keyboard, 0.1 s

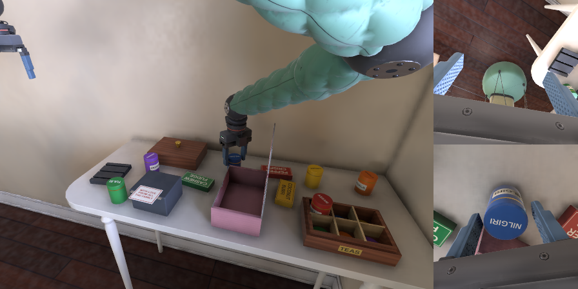R 74 445 709, 0 100 0, 87 0 50, 68. L -684 154 763, 0 100 0, 100 0 1, 110. Base. Camera 505, 1 47 88, 100 -1 0

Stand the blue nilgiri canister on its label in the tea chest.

R> x26
